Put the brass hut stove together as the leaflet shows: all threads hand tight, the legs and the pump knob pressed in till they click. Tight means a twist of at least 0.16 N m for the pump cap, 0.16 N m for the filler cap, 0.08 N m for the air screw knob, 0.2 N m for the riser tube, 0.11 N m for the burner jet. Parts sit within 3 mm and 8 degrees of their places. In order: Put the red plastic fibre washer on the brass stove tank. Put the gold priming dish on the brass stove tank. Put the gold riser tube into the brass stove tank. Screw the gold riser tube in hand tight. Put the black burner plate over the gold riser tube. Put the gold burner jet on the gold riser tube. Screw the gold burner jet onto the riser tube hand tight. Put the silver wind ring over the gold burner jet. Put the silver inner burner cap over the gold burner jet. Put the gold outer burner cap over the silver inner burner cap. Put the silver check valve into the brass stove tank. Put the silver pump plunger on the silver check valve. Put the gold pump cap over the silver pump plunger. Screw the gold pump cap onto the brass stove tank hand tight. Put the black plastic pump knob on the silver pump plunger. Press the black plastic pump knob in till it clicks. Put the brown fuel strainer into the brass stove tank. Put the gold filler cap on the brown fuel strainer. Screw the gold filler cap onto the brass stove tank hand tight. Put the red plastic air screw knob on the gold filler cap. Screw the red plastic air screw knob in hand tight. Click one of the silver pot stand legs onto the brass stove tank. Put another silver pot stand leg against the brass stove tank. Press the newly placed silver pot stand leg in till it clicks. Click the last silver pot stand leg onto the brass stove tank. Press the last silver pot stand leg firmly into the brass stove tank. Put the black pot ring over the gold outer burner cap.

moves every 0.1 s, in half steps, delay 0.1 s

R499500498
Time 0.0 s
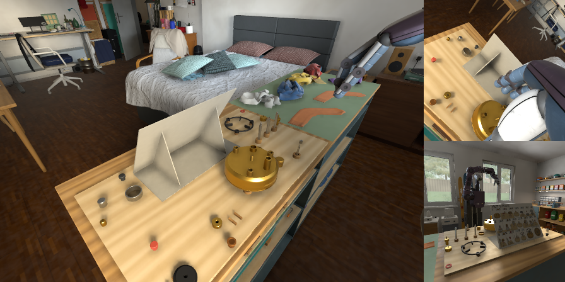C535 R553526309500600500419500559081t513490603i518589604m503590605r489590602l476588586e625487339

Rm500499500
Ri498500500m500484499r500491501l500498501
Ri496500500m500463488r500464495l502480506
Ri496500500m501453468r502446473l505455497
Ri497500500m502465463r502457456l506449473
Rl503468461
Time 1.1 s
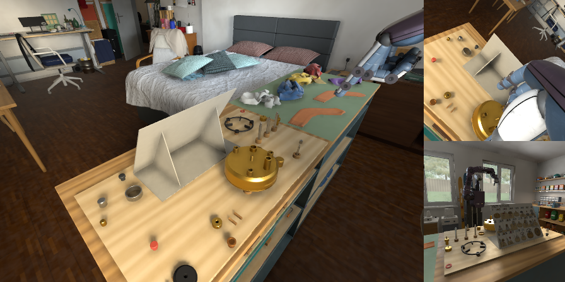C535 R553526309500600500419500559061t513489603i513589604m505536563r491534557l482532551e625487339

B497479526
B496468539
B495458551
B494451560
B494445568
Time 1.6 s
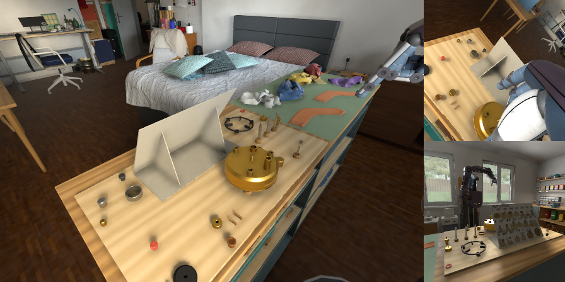C535 R562526310500600500412500548061t513489603i513589604m505536563r491534556l482532550e629487347

B494442573
B494439577
B494437578
B494440574
B494443570
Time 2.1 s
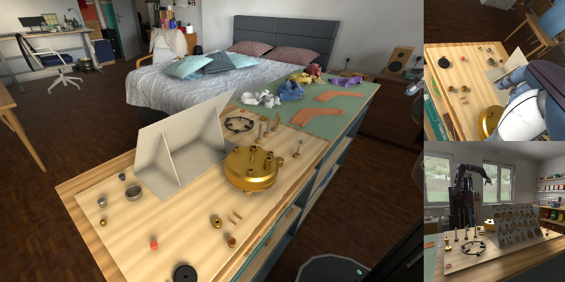C535 R581526315500600500402500522061t513489603i513589604m505536563r491534556l482532550e634487369

B494449563
B495455556
B495464545
B496474532
B498484520
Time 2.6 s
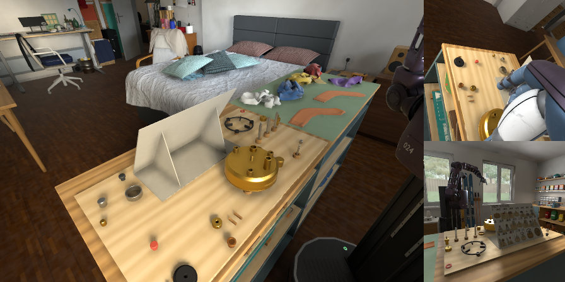C535 R593526323500600499400500501061t513489603i513589604m505536563r491534556l482532550e634487387

hold
hold
hold
hold
hold
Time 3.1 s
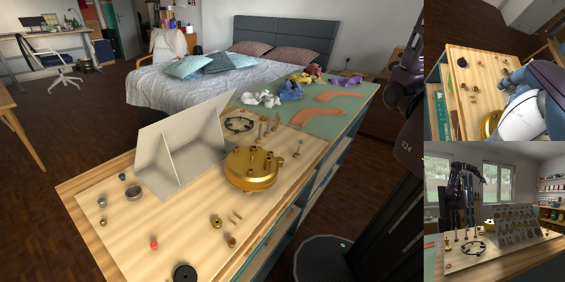C535 R593526322500600500400500499061t513489603i513589604m505536563r491534556l482532550e633487390

R500500502
R500502498498500498500
R500504494496500494500
R498504496494500490500
R498506496490500486500
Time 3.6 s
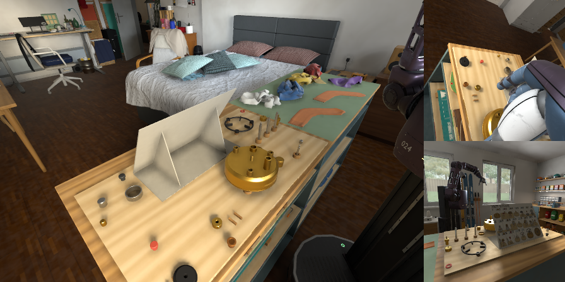C535 R594526322503600498400503499061t513489603i513589604m505536563r491534556l482532550e633487390

R498508496484500480500
R498508496480500476500e456510526
R498508496478500472500e448514530
R496508496476502466500e444520532
R494506498472504460500e438526536
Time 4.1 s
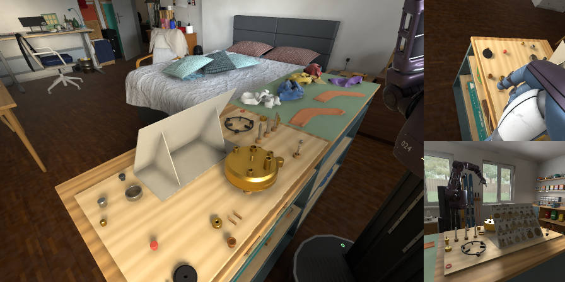C535 R594528321524595481403524497061t513489603i513589604m505536563r491534556l482532550e623490396

R492502500468504456500
R488500502466506452500
R484496506466510448500e426548548
R478494510464512442500e422560554
R470492516462514438500e424570558
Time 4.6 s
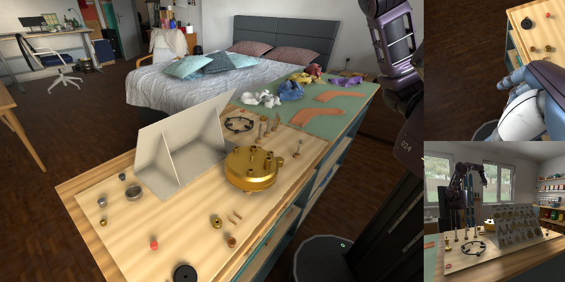C535 R592527321557567453421560490061t513489603i513589604m505536563r491534556l482532550e606499407

R460490522460518434500e430582560
R450490532460520432500e436592564
R440494540462522428500e444600564
R430498550462524424500e454608566
R418508560464528422500e466614568
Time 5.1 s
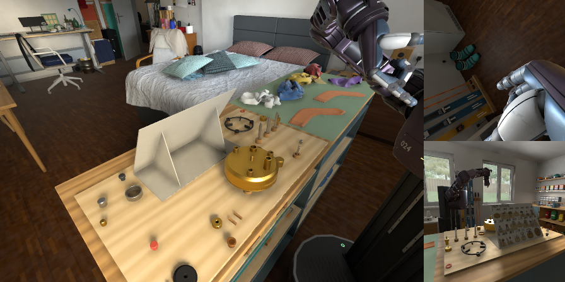C535 R579523329569502427467590472061t513489603i513589604m505536563r491534556l482532550e588521423

R408520572464530420500e480624572
R404532582466530420500e496620568
R398548594466532416500e512618568
R398566606468534416500e524618566
R402584616470534416500e544616568
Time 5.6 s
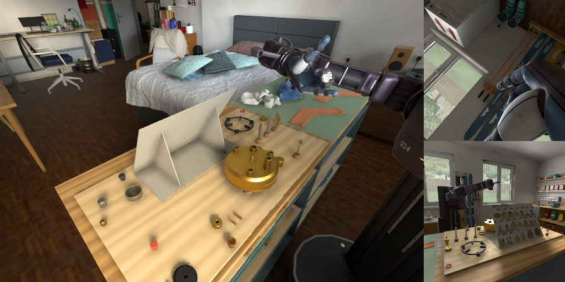C535 R552529352522440423521580443061t513489603i513589604m505536563r491534556l482532550e585552441

R410600626470536414500e558604566
R422614632472536418500e570590562
R436628640474536418500e580576560
R454634644476536420500e588560556
R470640650478540420500e596544554
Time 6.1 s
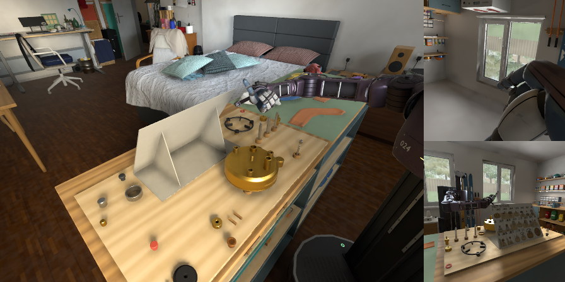C535 R528559389446435447543533416061t513489603i513589604m505536563r491534556l482532550e601578458

R481646664478544416500e598526550
R473648706472560400500e594502546
R451628748460582390500e574478538
R441582750452592402500e538472522
R449538720446592426500
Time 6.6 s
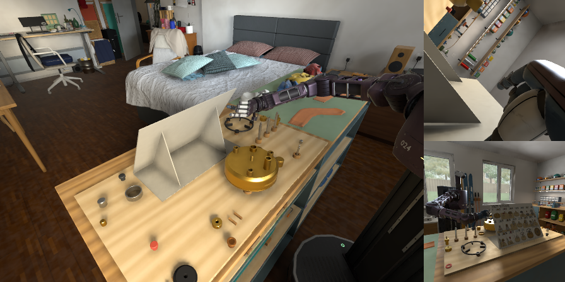C535 R517597445400501505495482402061t513489603i513589604m505536563r491534556l482532550e624582471

R463514700442592444500
R485504678442588458500
R504502658442584466500
R520500638442582474500e480482496
R532498618442578480500
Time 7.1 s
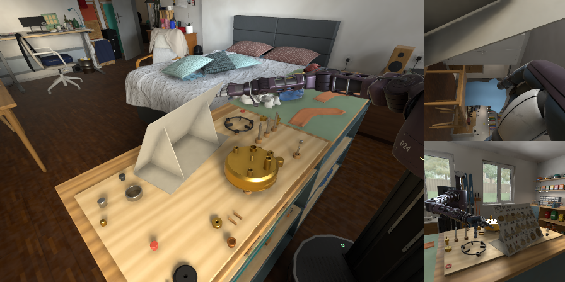C535 R513604492435555553424460448061t513489603i513589604m505536563r491534556l482532550e624576471

R544498600444576484500
R550502580446572488500
R552500564450568492500e484484496
R552498548452562494500e486482496
R552498534456558494500e486484496
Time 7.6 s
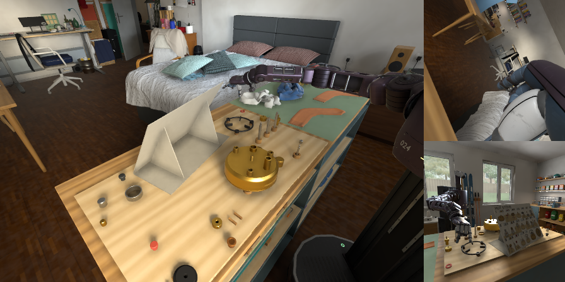C535 R528606519482590541412467534061t513489603i513589604m505536563r491534556l482532550e620572471

R550500522460552494500e488486496
R544498514466546496500e486486498
R538498508470540496500
R534498504474534496500
R530496500480528498500
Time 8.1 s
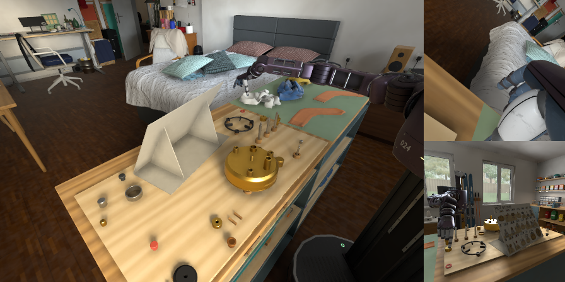C535 R541607524498599512436489576061t513489603i513589604m505536563r491534556l482532550e618569470

R524496500484522498500
R518498498488518498500
R510498496492512498500
R506498496
hold
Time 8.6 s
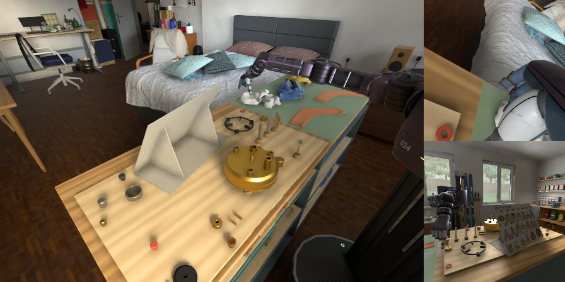C535 R546607524500600500449500586061t513489603i513589604m505536563r491534556l482532550e617568470

R502498498
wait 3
R502498496
R502496494
hold
hold
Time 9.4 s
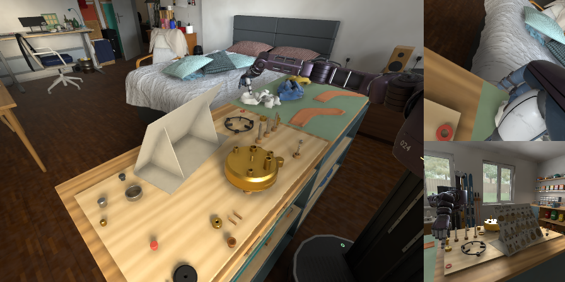C535 R546607523500600500449500586061t513489603i513589604m505536563r491534556l482532550e617568470

hold
R502504498
R502516498e500514500
R502532496e500532500
R502542498e500542500
R502546498e498544500
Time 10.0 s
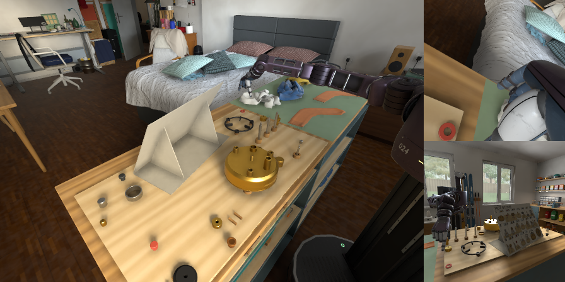C535 R546611523500600500449500586061t513489603i513589604m505536563r491534556l482532550e618571470

R502538498e498542500
R502522496e498530500
hold
hold
hold
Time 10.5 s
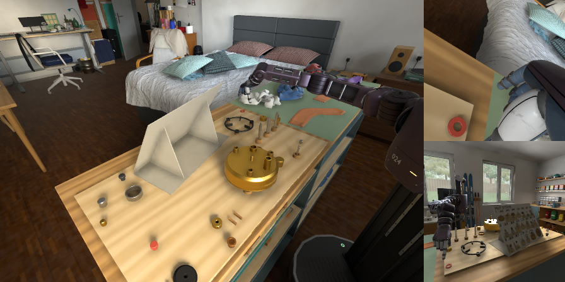C535 R546619523500600500449500586061t513489603i513589604m505536563r491534556l482532550e618579470

hold
R500498498
R500512498t500508501i500492501
R498534498t500512497i500489497
R498552496t500512494i500487491
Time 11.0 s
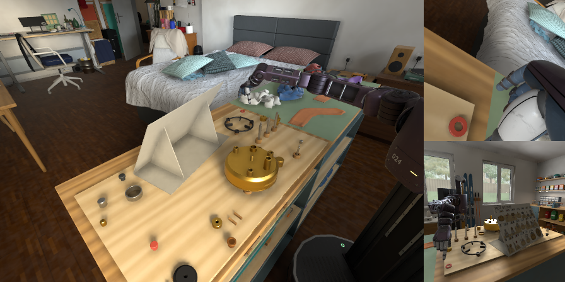C535 R546621523500600500449500586053t513494604i513584605m505536563r491534556l482532550e618580470

R498554496t500512488i500488487
R500540496t500511489i500490490
R502518498t500507498i500494499m500500499r500500499l501500499
R502504498t500500498i500498499l501500500
Rt500503499i501494498l501500499
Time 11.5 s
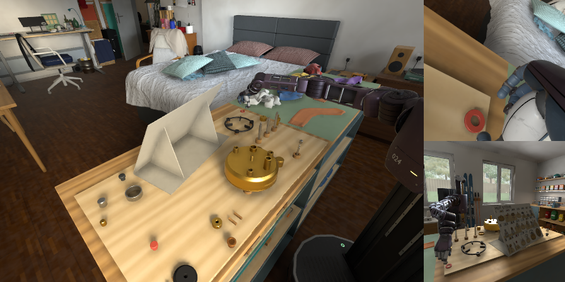C535 R545631523500600500449500586028t513511594i513567593m505536562r491534556l482532550e617584469

Rt501513496i503485493m500500498r500500498l500501498
Rt500501498i500502500m500500501r500500501l500501500
R502504498t500501498i499503501m500500501r500500501l500500501
R502516498
R500526496
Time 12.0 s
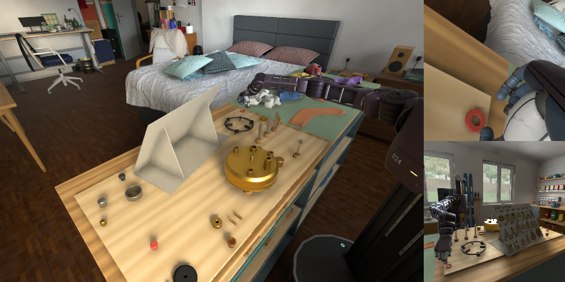C535 R545632523500600500449500586022t513515590i514563591m505536562r491534556l482533550e616584469

R500532496
R502530498
R502528498
R502520496
hold
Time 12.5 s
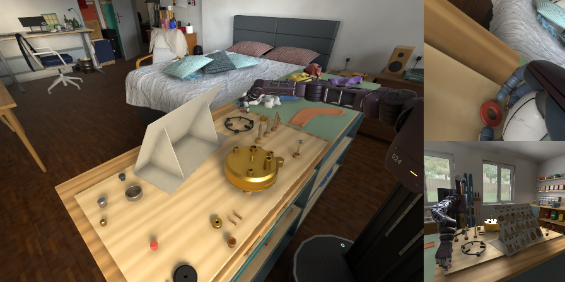C535 R545640523500600500449500586022t513515590i514563591m505536562r491534556l482533550e615587468

Rt500500501
Ri500500501
hold
R502498498
R502496500498500500500
R502494500
Ri500500501
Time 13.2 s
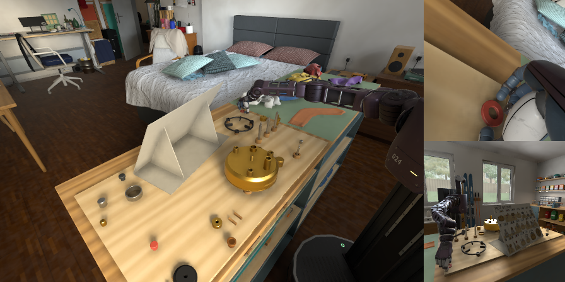C535 R545640523500600499449500586022t513516591i514563592m505536562r491534556l482533550e615587468

hold
Ri500500499
Ri500500499
Rt501505500i501495500
hold
Ri501495500
Rt500502500i500495500
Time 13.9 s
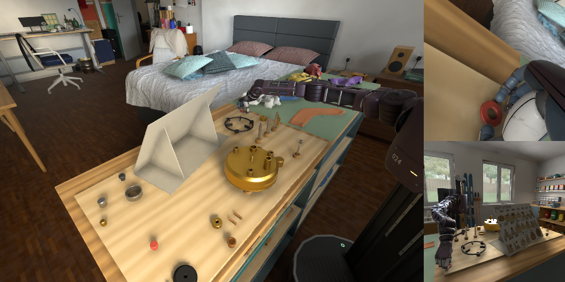C535 R545640523500600499449501586017t514519591i514560592m505536562r491534556l482533550e615587468

Ri500495500
Rt500502500i500495500
Rt501503500i500499500
Rt500501499i500498499r500500499
Rt501502498i501497498m500500497r500500497l500500498
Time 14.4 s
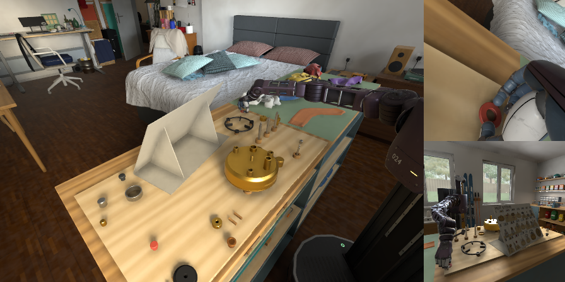C535 R545640523500600499449500586012t514521591i514555592m505536562r491534556l482533550e615587468

Rt500502498i501496498
R502486496t500504499i501495499l501500498
R502462496m500500497r500500498l501501498
R500438480500494500500r500500498
R498420450500482500500m500500497r500500498l500500498
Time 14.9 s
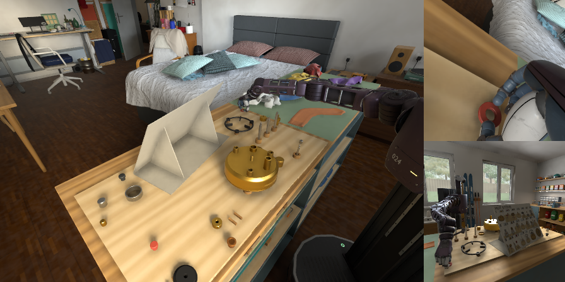C535 R545636523500600499449500586012t514521591i515555592m505537559r492534553l482533548e616586469

R496418418502468500500
R494430394500458500500
R494444378498452500500r500501499l500501499
R492454370498450500500
R492462368498448500500
